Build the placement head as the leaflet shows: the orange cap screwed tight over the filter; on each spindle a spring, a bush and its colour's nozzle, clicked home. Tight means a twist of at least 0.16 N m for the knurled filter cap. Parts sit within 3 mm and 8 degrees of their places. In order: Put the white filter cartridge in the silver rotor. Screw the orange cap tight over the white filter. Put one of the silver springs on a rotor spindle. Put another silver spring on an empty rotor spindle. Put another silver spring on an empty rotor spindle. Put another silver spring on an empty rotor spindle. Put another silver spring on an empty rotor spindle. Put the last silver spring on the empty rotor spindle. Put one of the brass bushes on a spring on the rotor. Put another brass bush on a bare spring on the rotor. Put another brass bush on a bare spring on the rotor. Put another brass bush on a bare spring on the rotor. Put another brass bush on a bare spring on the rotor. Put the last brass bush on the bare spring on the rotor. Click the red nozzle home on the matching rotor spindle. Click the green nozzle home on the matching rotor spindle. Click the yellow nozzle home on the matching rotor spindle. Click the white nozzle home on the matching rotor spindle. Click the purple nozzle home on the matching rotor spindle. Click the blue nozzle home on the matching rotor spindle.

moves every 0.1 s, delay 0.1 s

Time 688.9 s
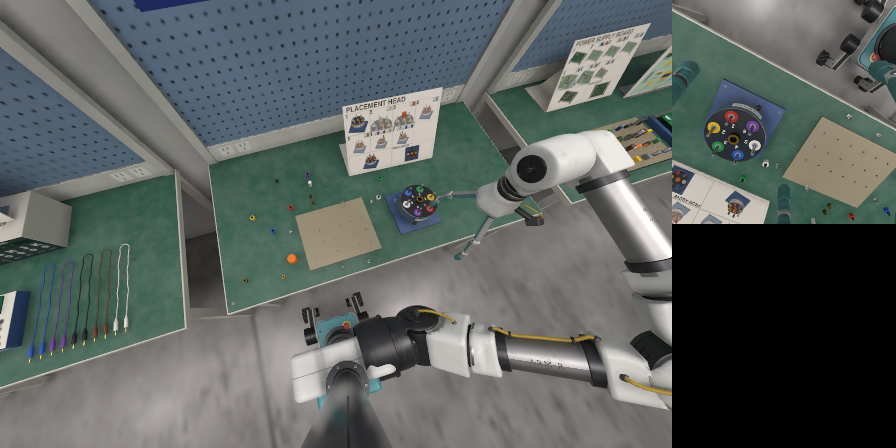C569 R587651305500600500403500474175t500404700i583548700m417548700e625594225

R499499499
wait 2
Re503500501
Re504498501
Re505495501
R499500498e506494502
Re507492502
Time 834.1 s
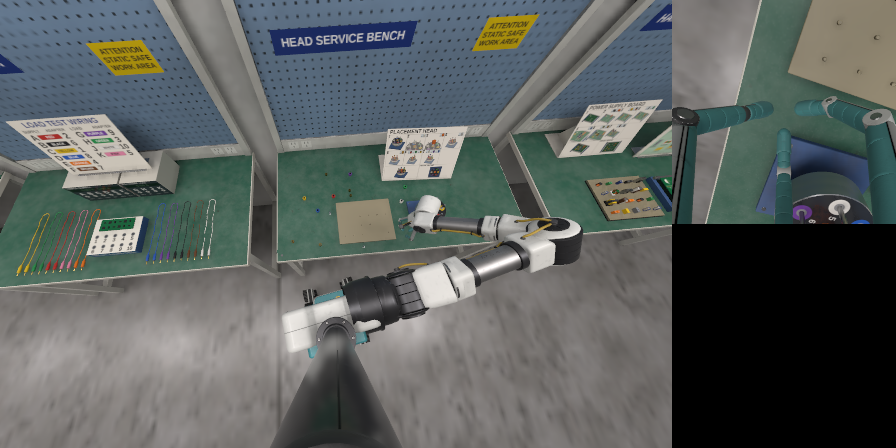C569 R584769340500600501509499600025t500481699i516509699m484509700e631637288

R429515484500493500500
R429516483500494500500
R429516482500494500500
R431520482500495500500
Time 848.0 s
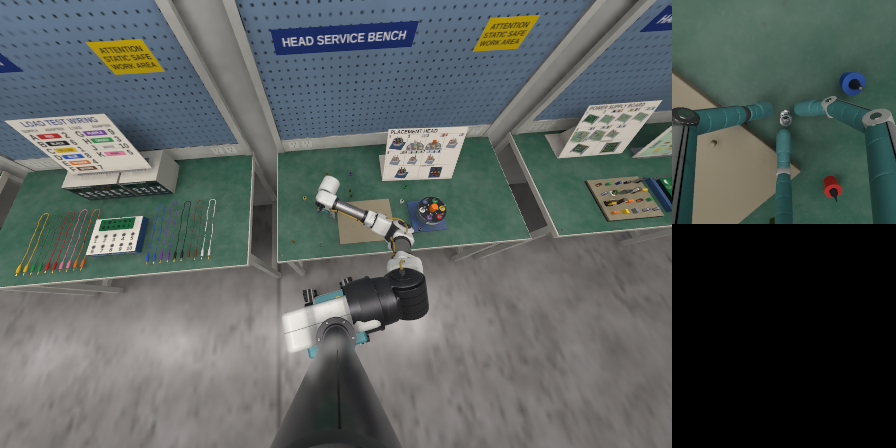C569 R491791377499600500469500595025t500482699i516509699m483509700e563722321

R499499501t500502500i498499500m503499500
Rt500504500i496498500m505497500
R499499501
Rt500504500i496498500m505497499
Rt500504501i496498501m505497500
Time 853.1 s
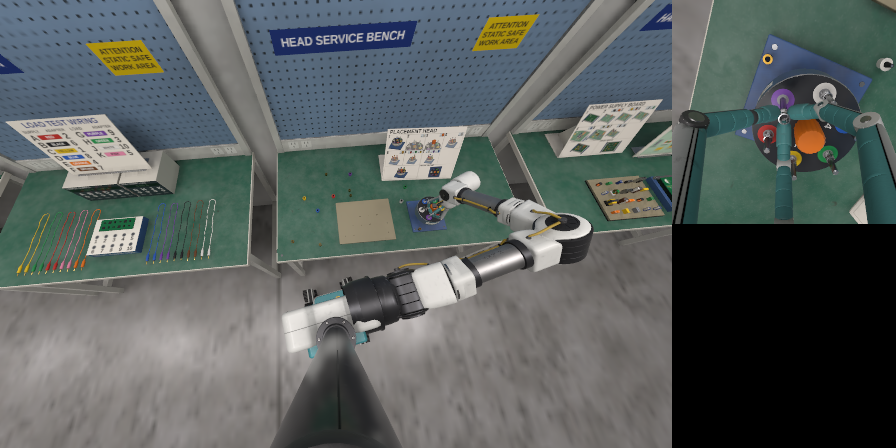C569 R620758362499600503505497600008t500489699i509505699m492504699e630628287

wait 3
R499499499
R499500500
R499502500
R499504499
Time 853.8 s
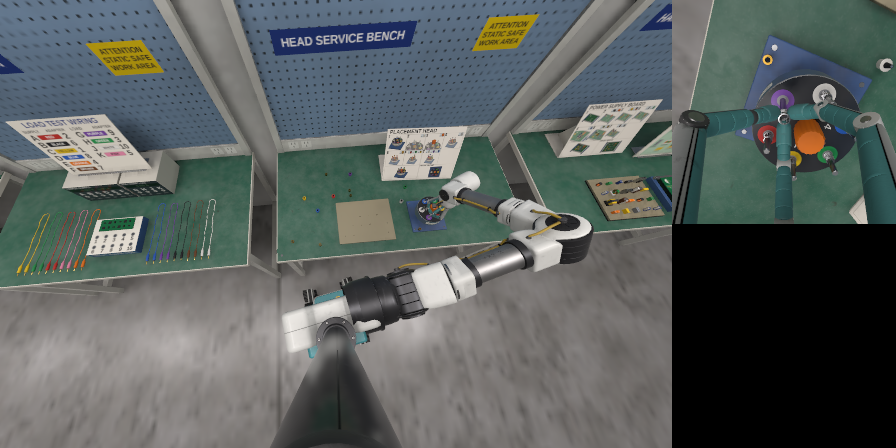C569 R620758362499600503505497600008t500489699i509505699m492504699e630628287

R500504499
R500504498
hold
R499501499
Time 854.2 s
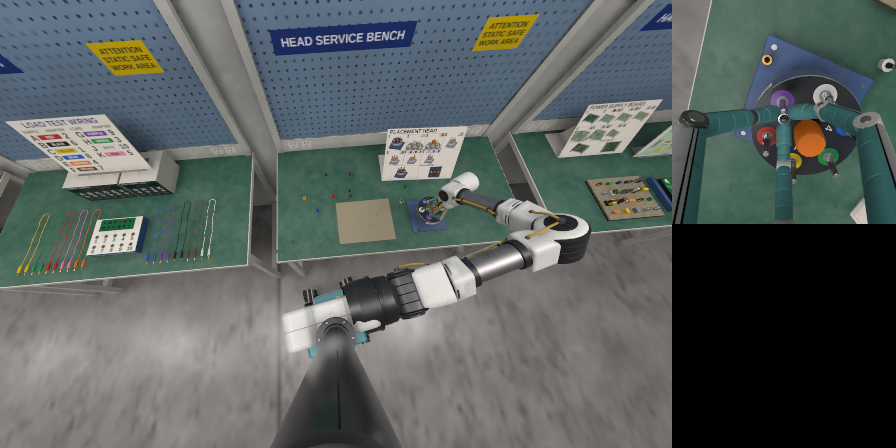C569 R620760362499600503505497600008t500489699i509505699m492504699e630630287

hold
Rm507495497
hold
hold
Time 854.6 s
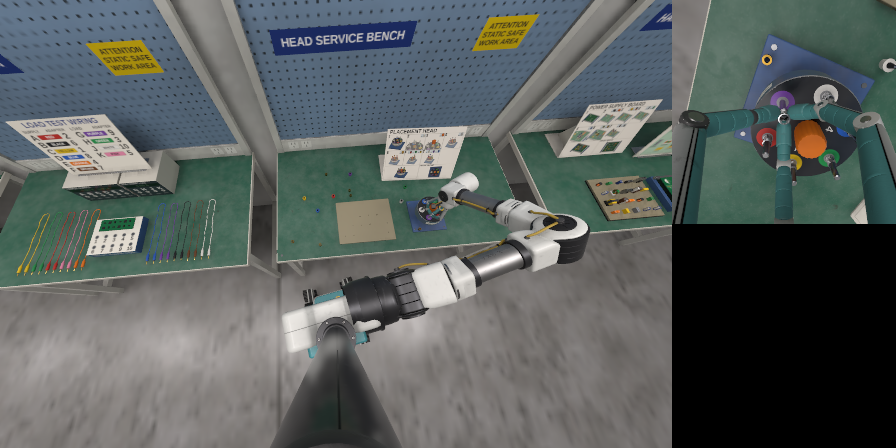C569 R620760362499600503505497600008t500489699i509505699m492504699e630630288

R499505498
R499511498
R499517498
R499518499
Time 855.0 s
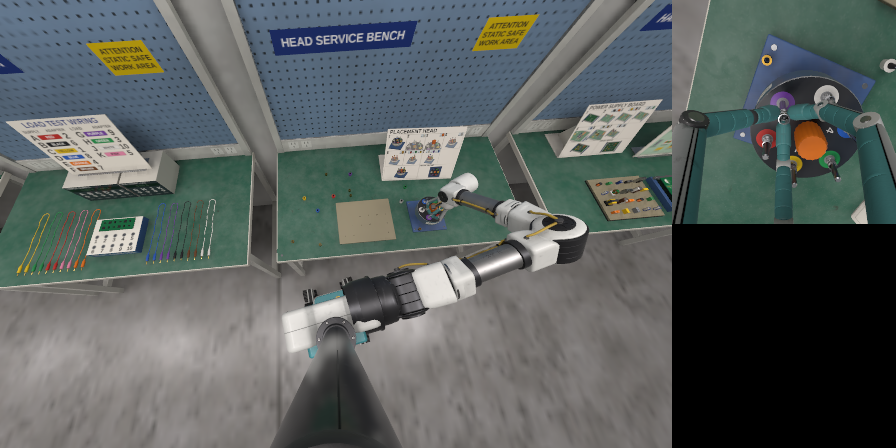C569 R620762362499600503505497600008t500489699i509505699m492504699e630631288

R499516499
R499513499t500504499i494496498m506497498
R499508499t500501499i498499499m502499499
Rt500499500i501500500m499500500
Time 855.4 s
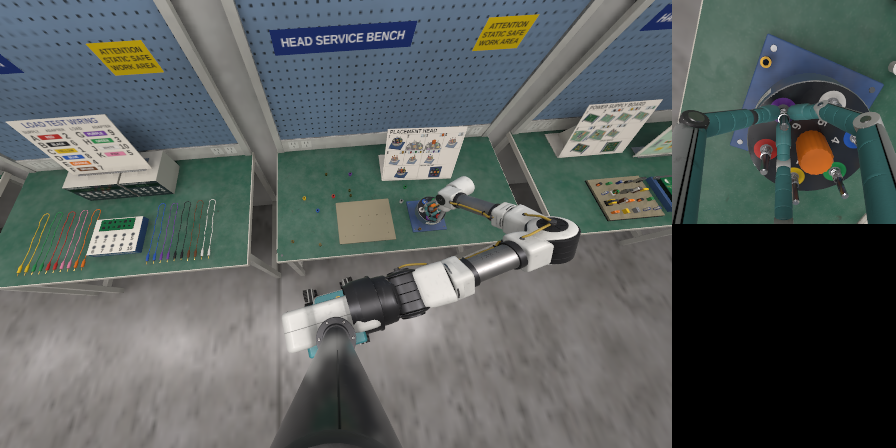C569 R620768362499600503505498600008t500489699i509505699m492504699e631636288

Rt500499500i501501500m499501500
Rt500498500i501501500m498501500
Rt500498500i502501500m498501500
Rt500497500i503502500m497501500
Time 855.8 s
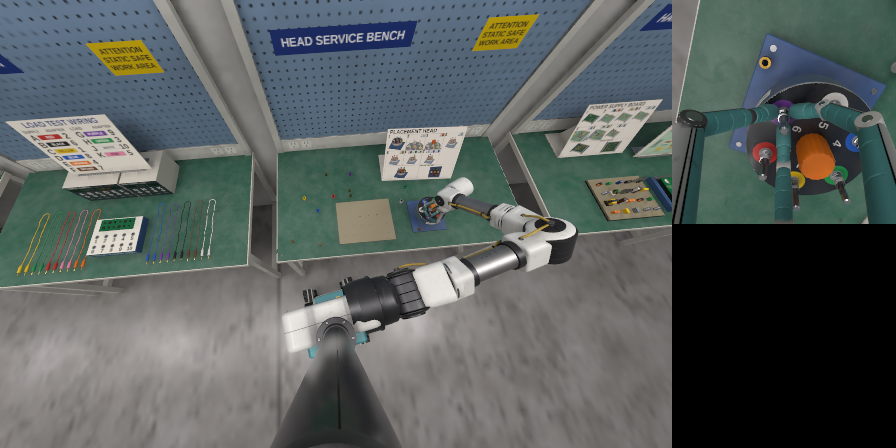C569 R620769362499600503505497600013t500486699i511506699m489506699e631638289

Rm497502500
hold
hold
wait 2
R499488498
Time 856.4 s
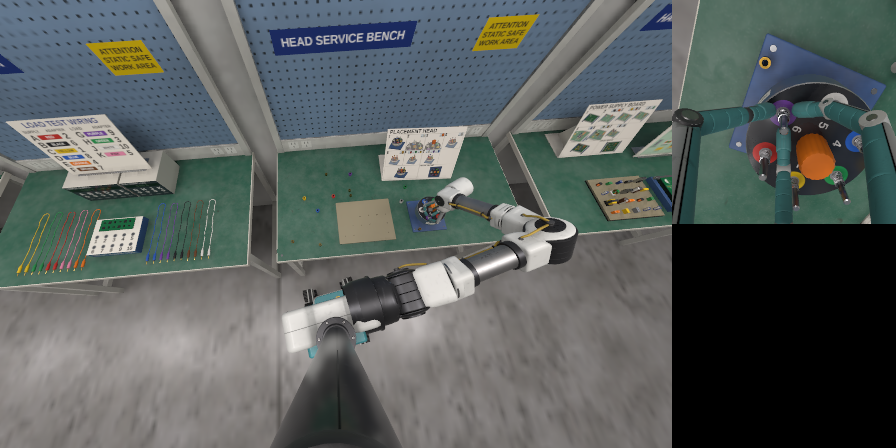C569 R620769362499600503505497600019t500484699i514508700m486507699e631638289

R499476497500501500500t500499500i501500500m499501500
R496463493500504500500
R491458487500508500500
R484469480499514500500
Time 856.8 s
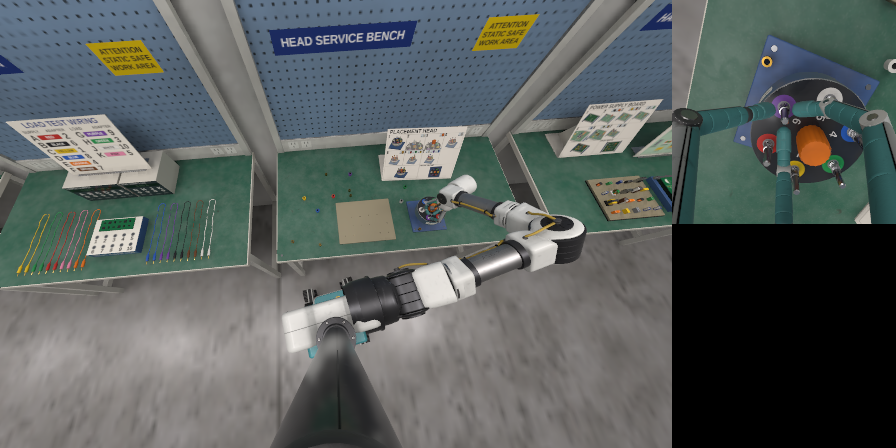C569 R619760361499600503508497600021t500483699i515508700m486508699e629628287

R479486475499519500500
R480508477498523500500
R485524483498524500500
R490536489498525500500
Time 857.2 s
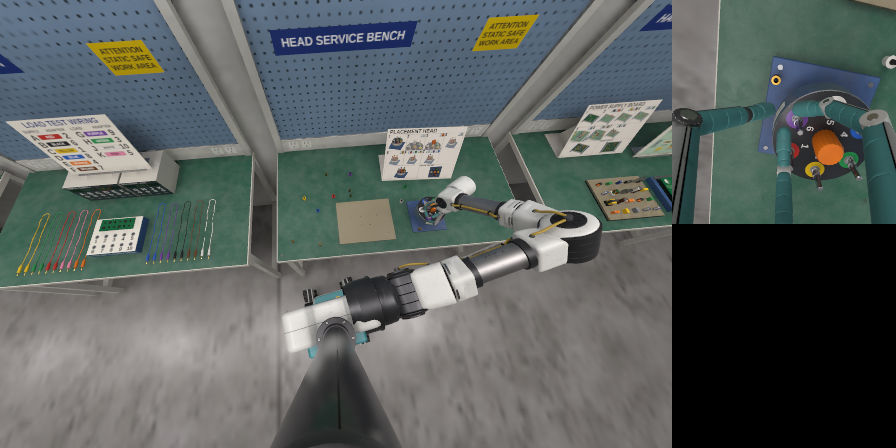C569 R614758355500600502527498596021t500483699i515508700m486508699e628622286

R494543493499524500500
R496547496500519500500
R498548497500513500500
R498543498
